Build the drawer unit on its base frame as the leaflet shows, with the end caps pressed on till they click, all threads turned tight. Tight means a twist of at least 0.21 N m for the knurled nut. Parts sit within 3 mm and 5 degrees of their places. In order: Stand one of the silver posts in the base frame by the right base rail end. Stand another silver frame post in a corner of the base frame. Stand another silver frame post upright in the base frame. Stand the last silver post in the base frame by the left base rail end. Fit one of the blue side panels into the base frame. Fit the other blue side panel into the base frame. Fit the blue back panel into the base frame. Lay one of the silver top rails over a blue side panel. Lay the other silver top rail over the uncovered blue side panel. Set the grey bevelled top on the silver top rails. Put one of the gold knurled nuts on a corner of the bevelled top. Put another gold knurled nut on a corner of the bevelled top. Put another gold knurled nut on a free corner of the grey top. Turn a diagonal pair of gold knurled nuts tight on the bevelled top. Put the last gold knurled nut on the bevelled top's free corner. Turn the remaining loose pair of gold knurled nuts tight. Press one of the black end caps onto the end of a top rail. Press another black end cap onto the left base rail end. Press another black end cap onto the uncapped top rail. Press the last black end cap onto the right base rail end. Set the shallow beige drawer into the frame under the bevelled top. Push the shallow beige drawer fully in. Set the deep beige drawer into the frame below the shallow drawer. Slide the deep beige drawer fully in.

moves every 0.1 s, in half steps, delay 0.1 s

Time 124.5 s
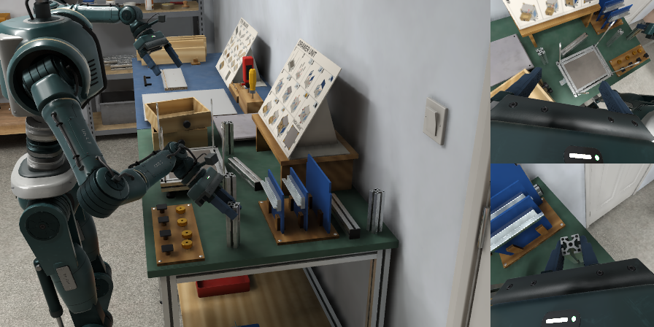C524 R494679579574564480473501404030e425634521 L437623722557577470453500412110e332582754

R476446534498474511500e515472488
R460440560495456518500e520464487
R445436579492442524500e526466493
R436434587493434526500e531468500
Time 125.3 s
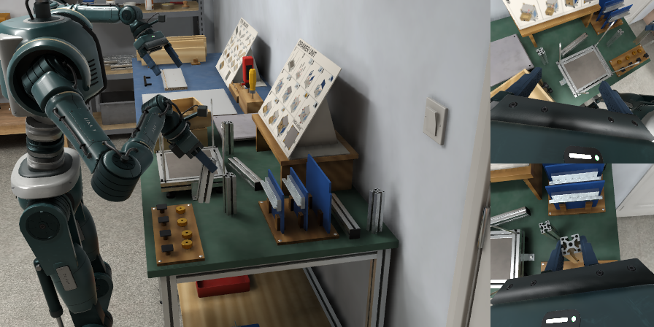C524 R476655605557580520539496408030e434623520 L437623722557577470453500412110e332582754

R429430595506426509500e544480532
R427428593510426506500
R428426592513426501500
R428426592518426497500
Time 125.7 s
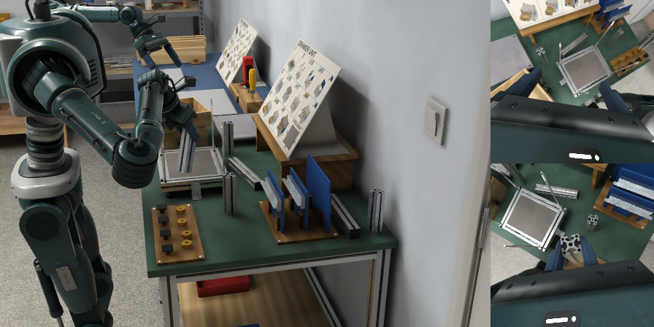C524 R461641624533582547580502440030e443619527 L437623722557577470453500412110e332582754

R428426592522428495500
R429426590525430494500
R435432580525436494500
R444442566523446493500
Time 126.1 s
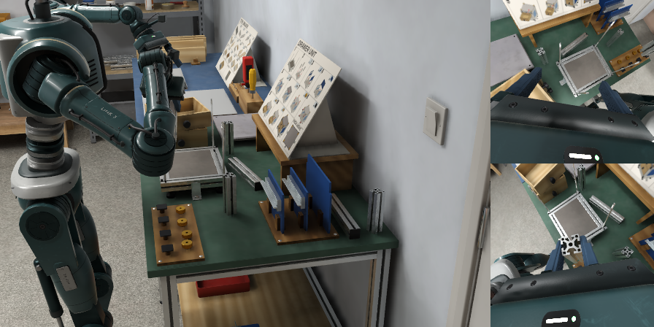C524 R446625643505573569599504488030e451618538 L437623722557577470453500412110e332582754

R460474545516462493500
R478502527509478496500
R491512511
hold
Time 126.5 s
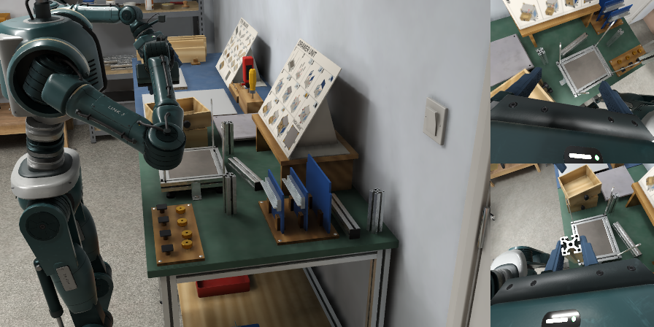C524 R437619653487564576598499518030e454619546 L437623722557577470453500412110e332582754

hold
hold
hold
R500504500
R502508501502500501500
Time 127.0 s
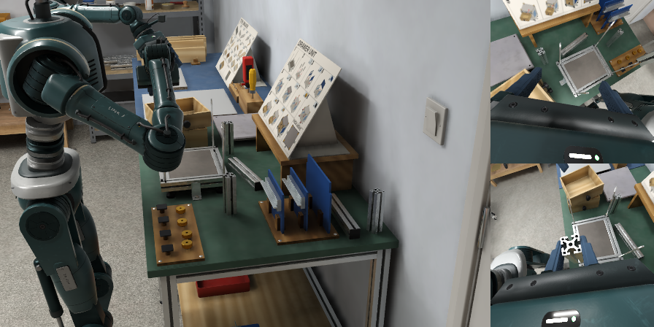C524 R437620653486564576598499518030e454620546 L437623722557577470453500412110e332582754

R501512503
R500510500
R500510500
R500510500
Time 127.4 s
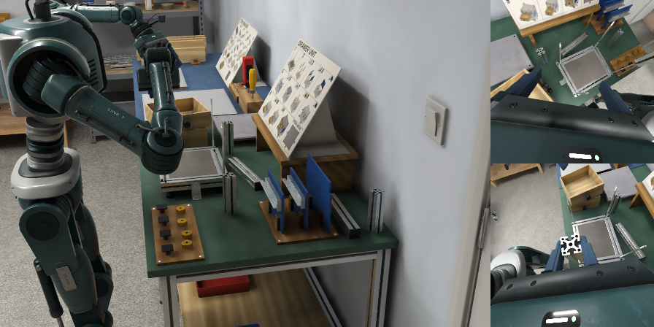C524 R437622654486563576598500518030e453622546 L437623722557577470453500412110e332582754

hold
hold
hold
R501524498
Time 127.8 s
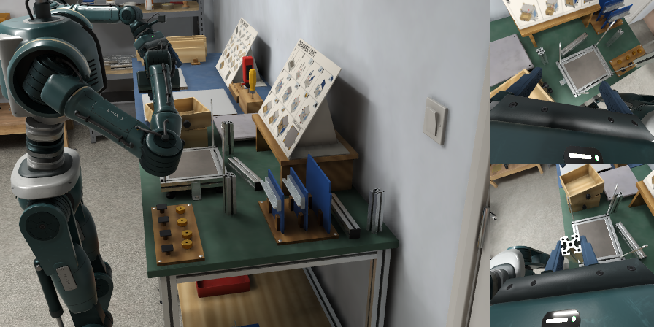C524 R437623654486563576598500518030e453622545 L437623722557577470453500412110e332582754

R501550498
R500572500
R500582500
R500590500
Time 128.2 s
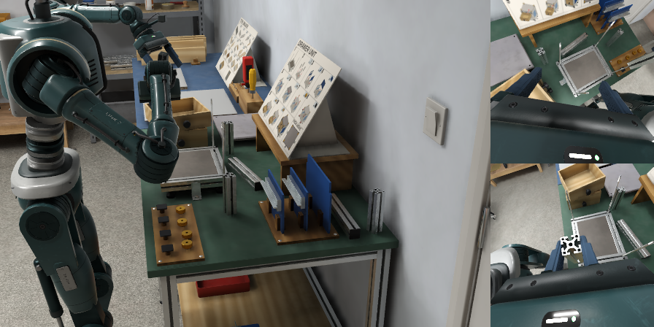C524 R437632654486563576598500518030e449627543 L437623722557577470453500412110e332582754

R501592498
R500590500
R500588500
R500574500
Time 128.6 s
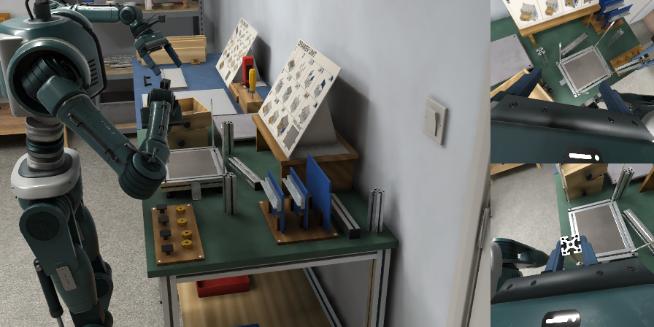C524 R438651654486563576598499518030e441634539 L437623722557577470453500412110e332582754

R500556500
R500538500
R500524500
R500510500
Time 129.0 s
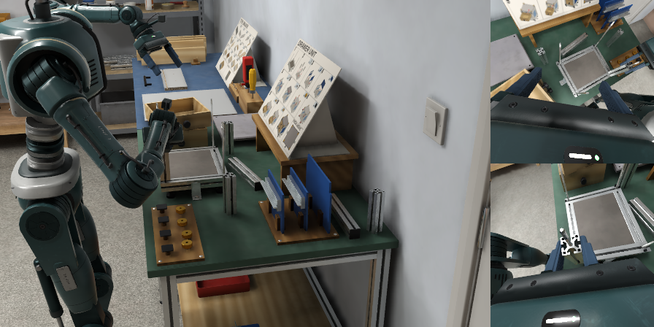C524 R438664654487564576598499518030e437638538 L437623722557577470453500412110e332582754

R500504500
hold
hold
R500500500499502502524
hold
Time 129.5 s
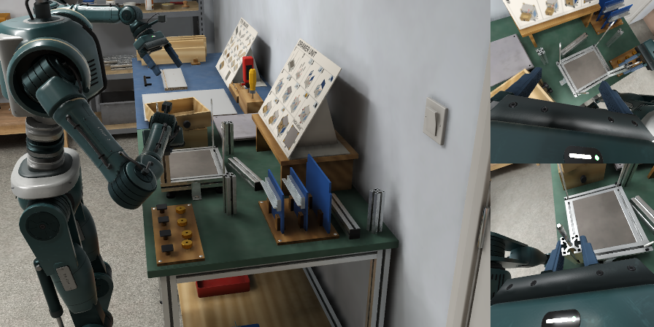C524 R438665654487564576598499518030e437638538 L437623722557577470453500412110e332582754

R500500500500500500500
hold
hold
hold
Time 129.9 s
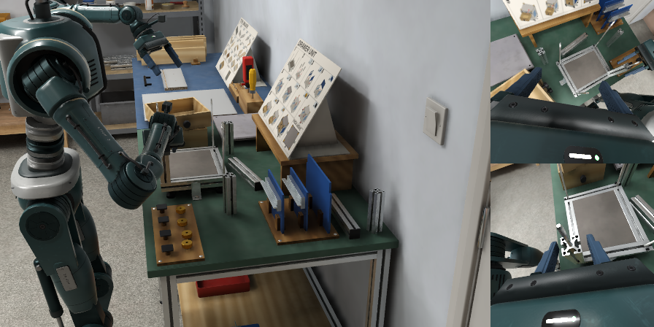C524 R438665654487564576598500518054e437638538 L437623722557577470453500412110e332582754

R502492489
R504478474
R516464456500498500500
R533458440500496500500
R560466434500492500500
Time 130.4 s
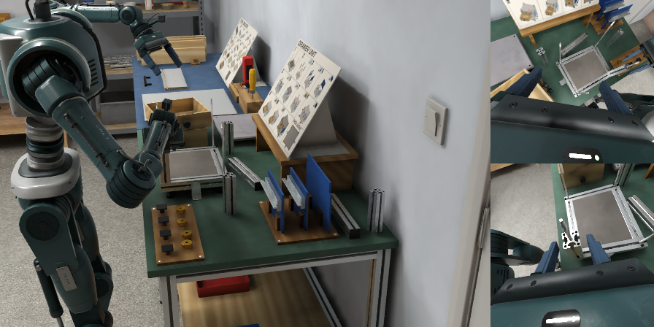C524 R439661649486564576598500518054e437635533 L437623722557577470453500412110e332582754

R589482438500488500500
R612494443500484500500
R618500444500482500500
R618508444500482500500
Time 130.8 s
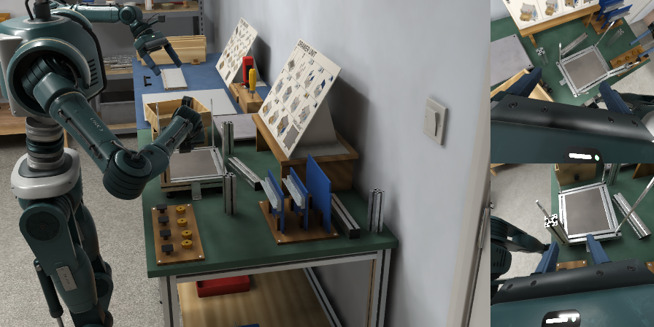C524 R456657635481564574597499525054e438625525 L437623722557576470453500412110e332582754

R612522445500482500500
R605540450501484498500
R592556456501486498500
R571558467500488500500
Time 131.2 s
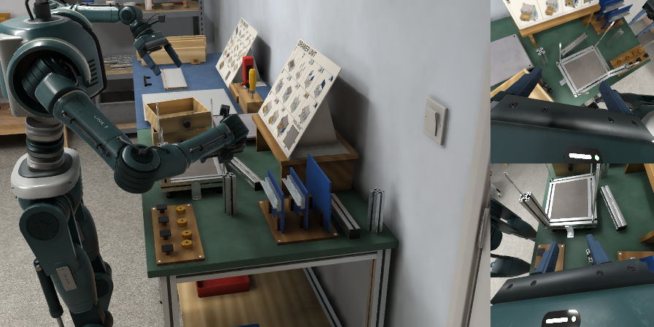C524 R479660624472564572593499537054e443625530 L437623722557577470453500412110e332582754

R550548477500490500500
R530530486
hold
hold
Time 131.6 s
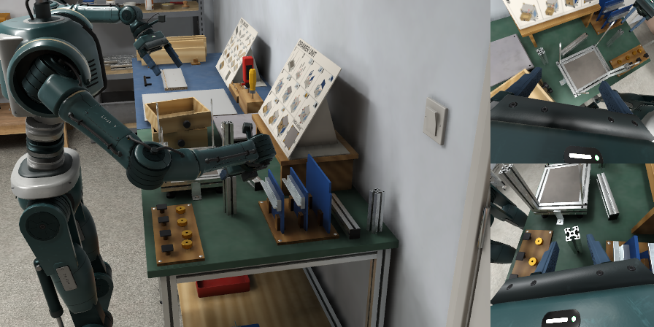C524 R491670618467563570590499544054e447627539 L437623722557577470453500412110e332582754

hold
R500502500
R499504502
R494512510
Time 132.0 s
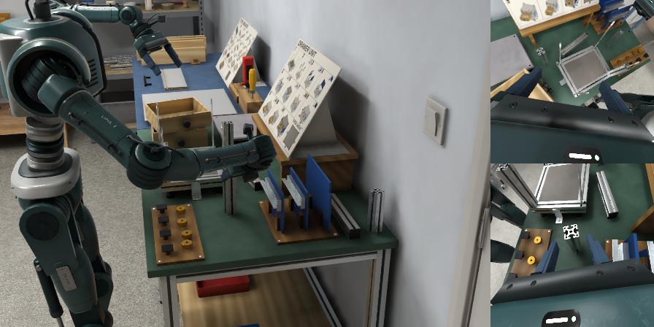C524 R491670618467563570590499543054e447627539 L437623722557577470453500412110e332582754

R489522521
R485530531
R483532534
R484530530
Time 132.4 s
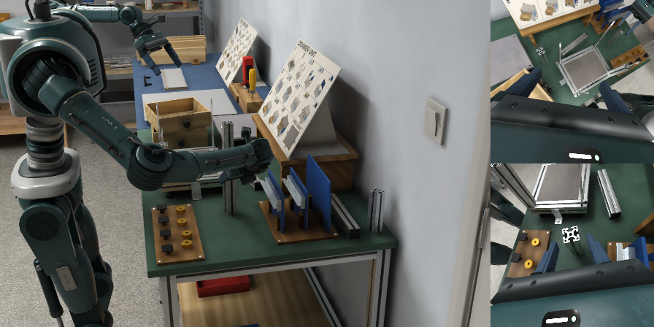C524 R489674622467563570590499543054e446629541 L437623722557577470453500412110e332582754

R488524523
R494512513
hold
hold
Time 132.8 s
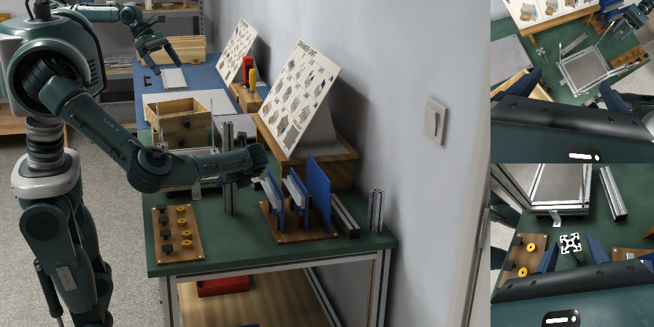C524 R487679627467563570590499543054e446632544 L437623722557577470453500412110e332582754

R500500500499500502460
R500500500499500502460
R500500500500500500460
R500500500500500500460
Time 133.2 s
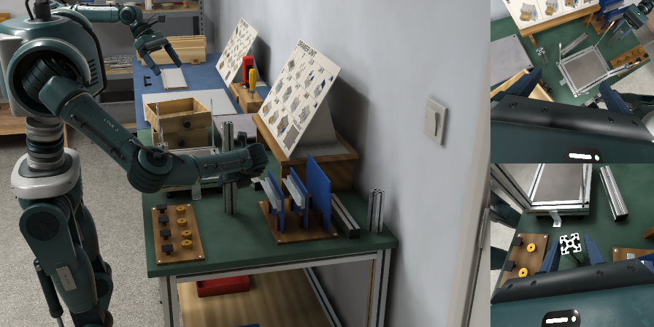C524 R487679627467563570590500543040e446632544 L437623722557577470453500412110e332582754

hold
hold
R500496500
R500480500e505486492
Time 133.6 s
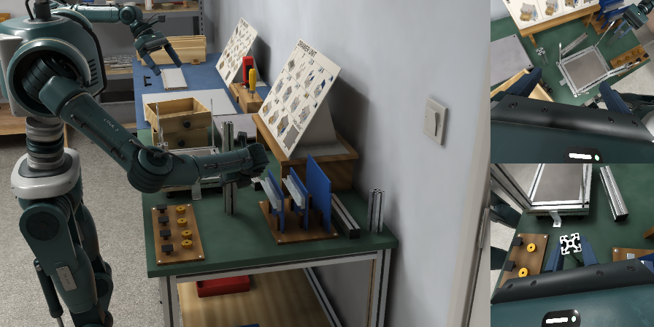C524 R487679627467563570590500543030e446632544 L437623722557577470453500412110e332582754

R501456503501502498500
R499426513501504498500
R497402524500508500500
R497388531500510500500
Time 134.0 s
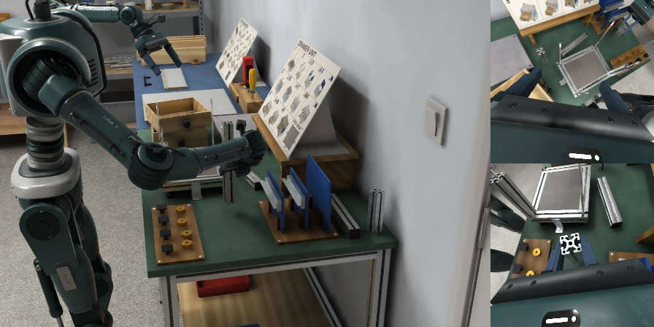C524 R486668629469564571591499541030e447628541 L437623722557577470453500412110e332582754

R496382536500512500500
R495380537500512500500e523456498
R495378537502512501500e527452503
R495380537502512501500
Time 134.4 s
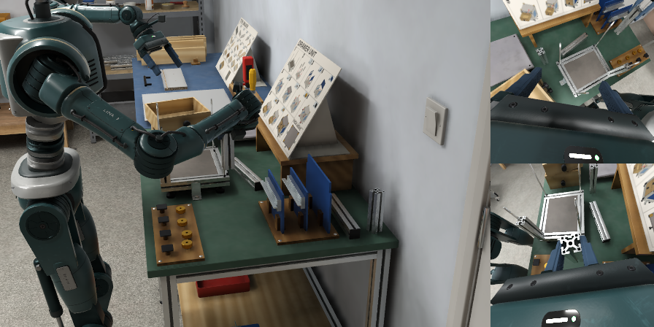C524 R485643636475564573594499534030e450621539 L437623722557577470453500412110e332582754

R496382540500514500500
R493392552500514500500
R489412566502514501500
R486450583502512501500
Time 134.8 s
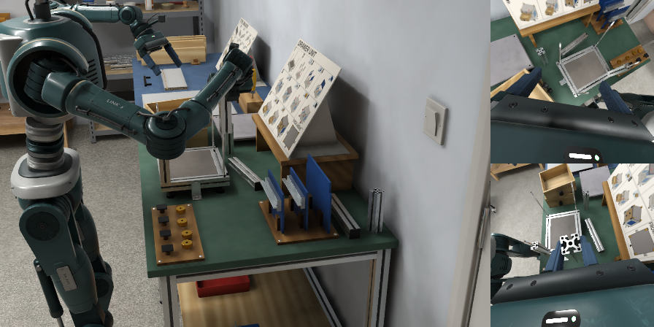C524 R484620646481563575597499525030e456611543 L437623722557577470453500412110e332583754

R487486589500510500500e522486559
R491514567500506500500e513496544
R495526535502504501500
R498522511
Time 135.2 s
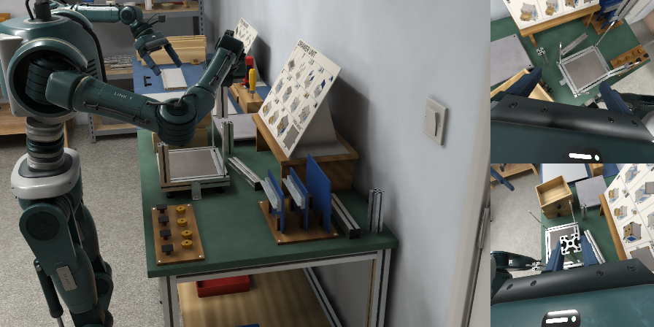C524 R482618661485563576598500519030e461608554 L437623722557577470453500412110e332583754

hold
hold
hold
R501502498
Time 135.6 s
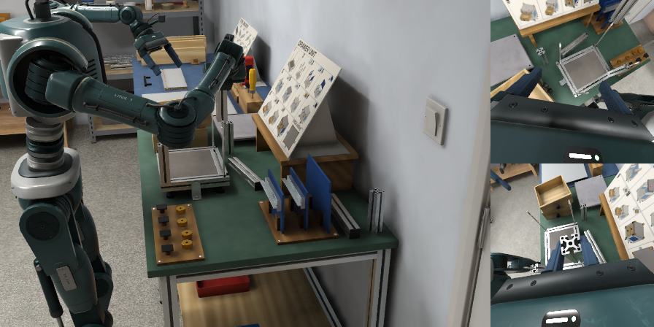C524 R481620662486562577598500518030e461609555 L437623722557577470453500412110e332582754

R501506498498500499500
R500510500
R499512502
R499512502
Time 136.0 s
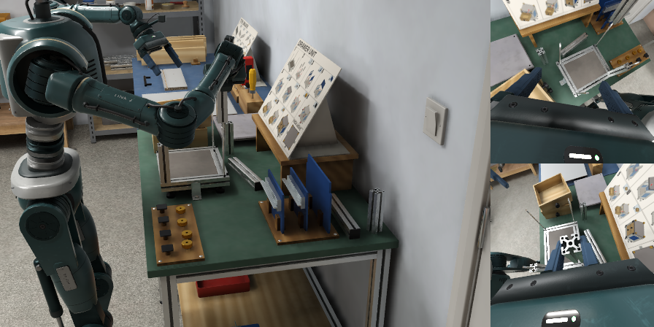C524 R481621662486563576598500518030e461610555 L437623722557577470453500412110e332582754

R500512500
R500508500
hold
hold
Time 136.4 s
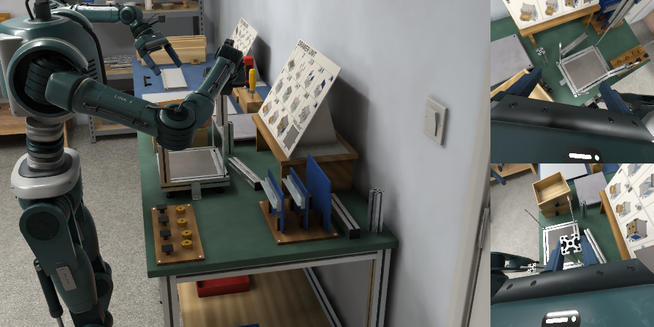C524 R481623662486563576598500518030e460611555 L437623722557577470453500412110e332582754

R500522500
R501548498
R501574498
R501584498
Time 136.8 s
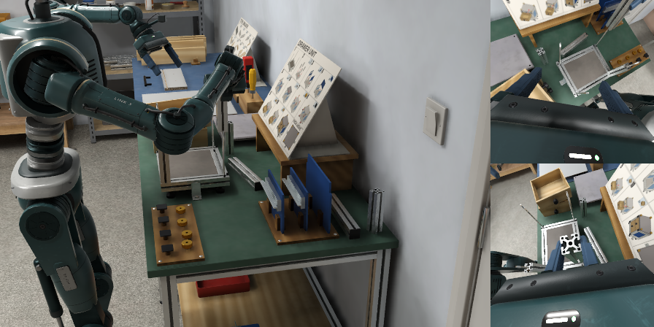C524 R482630662486563576598500518030e459613554 L437623722557577470453500412110e332582754

R498592499
R500590500
R500590500e481536500
R500588500e483532501
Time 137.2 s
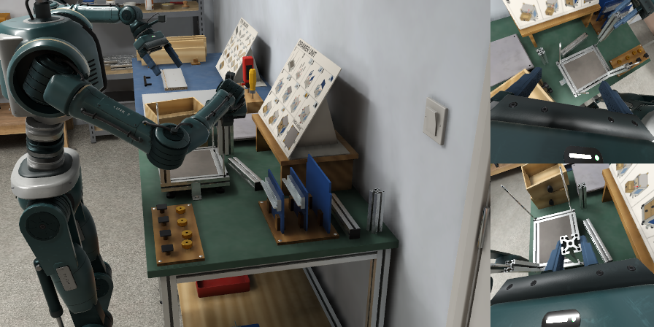C524 R482649662486563576598500518030e455622554 L437623722557577470453500412110e332582754

R500574500
R500556500
R500536500
R500524500
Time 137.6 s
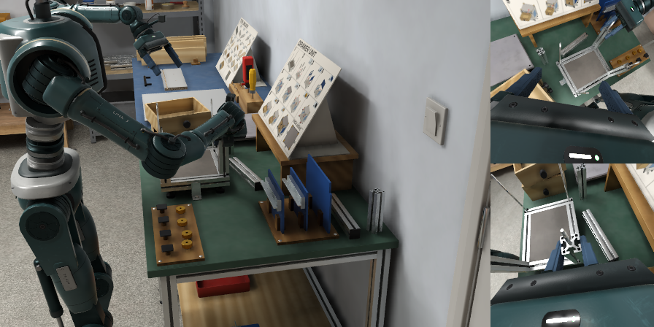C524 R482663662486563576598500518030e452628555 L437623722557577470453500412110e332583754

R498512499
hold
hold
R500500500500500500500
R500500500500500500516 L500500500500500500460
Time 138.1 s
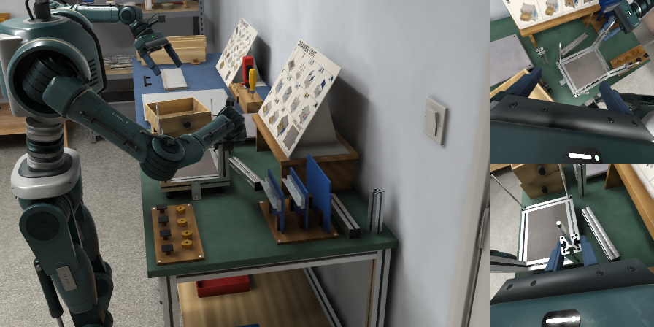C524 R482665662487563576598500518030e451630555 L437623722557577470453500412110e332582754

L500500500500500500460
L500500500500500500460
L500500500500500500460
L500500500500500500466
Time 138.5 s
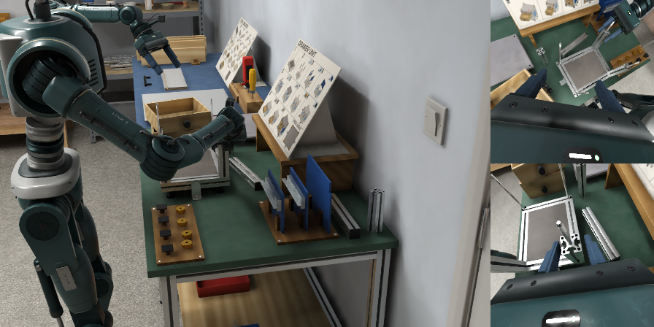C524 R482665662487563576598500518046e451630555 L437623722557577470453500412088e332583754

hold
hold
hold
R501498498 L502502501499498502500
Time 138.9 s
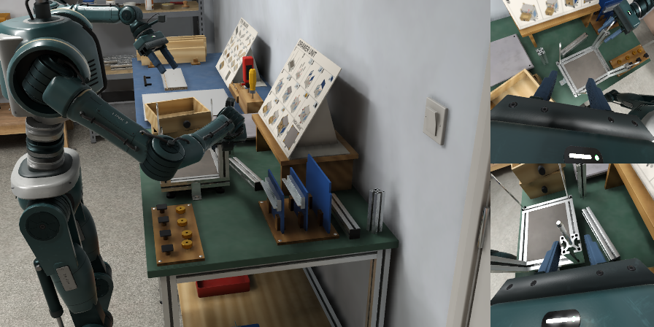C524 R482665662487563576598500518046e451630555 L437623722557577470453500412054e332583754

R503488483 L508508503494492506500
R507474467 L517518506487484513500
R510458447500502500500 L528530513476470523500
R508450432497506501500 L537540516466460531500
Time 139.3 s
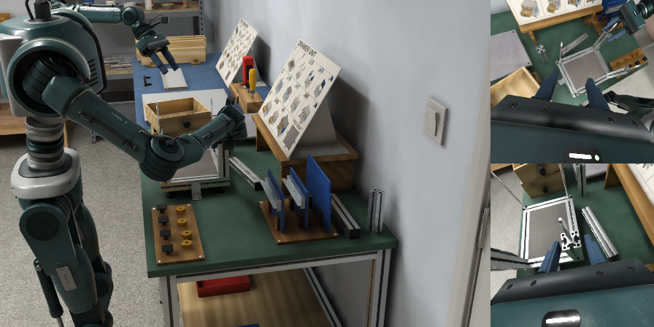C524 R482663658487563576598499518046e451629552 L438625722555578469458494409054e334583755

R499450412494516501500 L545548519459452535500
R487454397492524502500e471456396 L549552519456446541500
R482454387491530504500 L551556520456442543500
R482454387489530503500 L553554521458442544500
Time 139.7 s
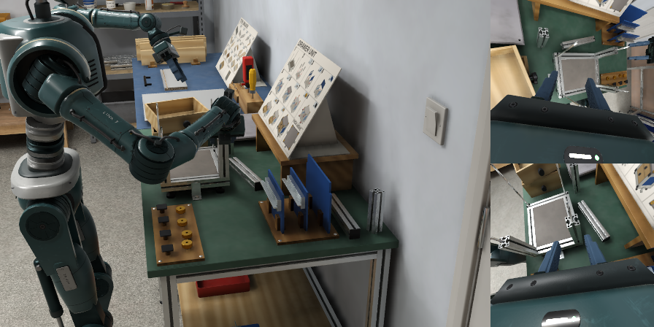C524 R482652641494566575600500507046e447622535 L447635726546581464495462408054e348586760

R482456387489532503500 L552556523461442547500
R482456387491532504500 L553554524463442548500
R483456385492532505500 L553556521465440549500
R483454385493532503500 L553554521469440549500
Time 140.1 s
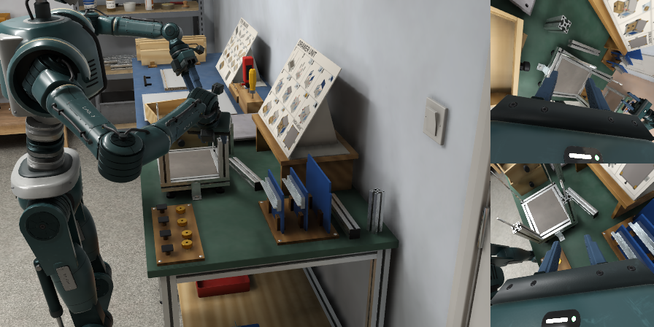C524 R478643617510571570599501484046e435610514 L458647730535583458546445430054e364592761

R483454385494534501500 L553554521471440550500
R482454387494534501500 L552554523472440551500
R483456385494532501500 L552554523474440552500e592524478
R483454388496532500500 L553552524478442554500
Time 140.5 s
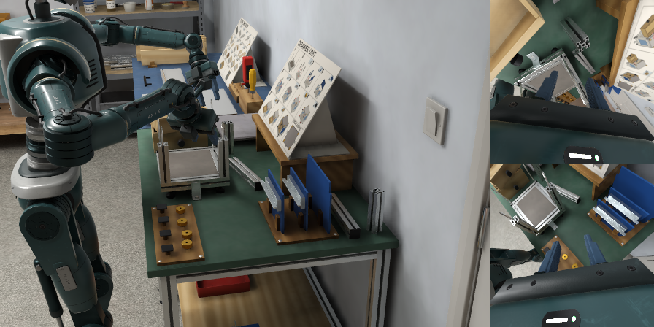C524 R474633593525574562592501461046e415594499 L468658735524584452586459471054e381600759

R483458395498530499500 L548544521481448549500
R486462406498528499500e394436495 L539540517483454541500
R491472428498520499500e422464500 L529530514489466529500
R493480451498514499500e447474505 L521522511494478520500
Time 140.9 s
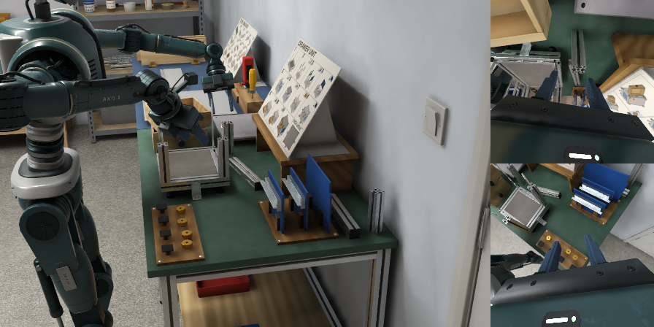C524 R470624572538575554582500442046e391576495 L478668739513583446599491511054e399604752

R497492475e475486503 L513510506498488511500
hold
R500500500
hold
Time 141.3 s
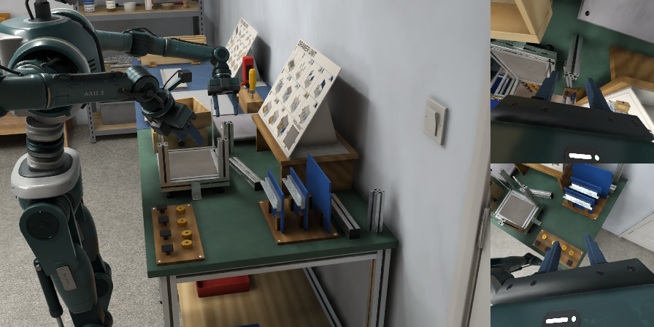C524 R469622565542575551578499437046e384573496 L481671740511583445598501522054e405606748

L498502499
L500514493
L502528485
L506540475
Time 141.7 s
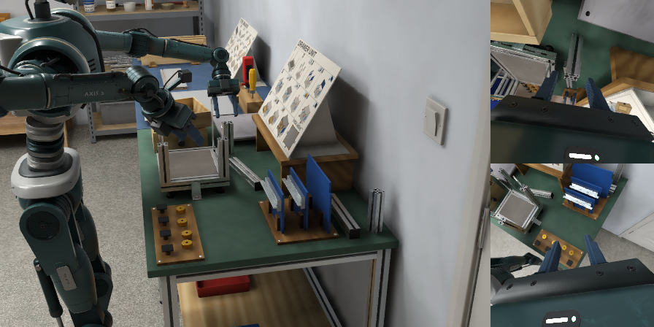C524 R469622565542575551578499437046e384573496 L480673739511583446598501522054e405606748

L506542471
L505538473
L506530480
L502518489
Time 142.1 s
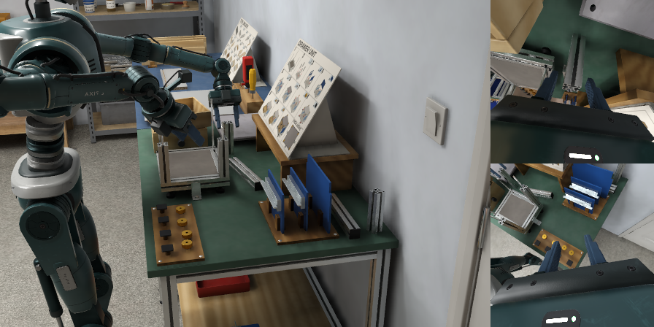C524 R469622565542575551578499437046e384573495 L482681733511583446598501522054e406610746

hold
hold
hold
L500500500500500500460
L500500500500500500460
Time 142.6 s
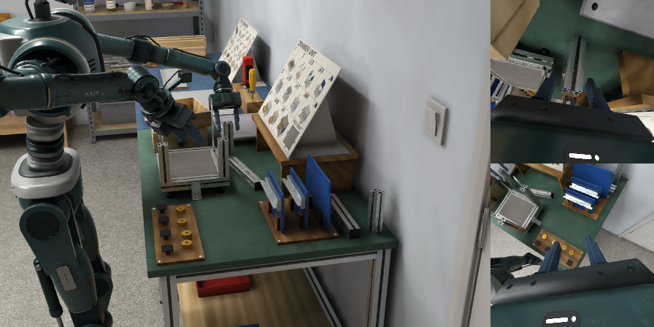C524 R469622565542575551578499437046e384573495 L482682732511583446598501522054e407611745

L500500500500500500460
L500500500500500500460
hold
hold
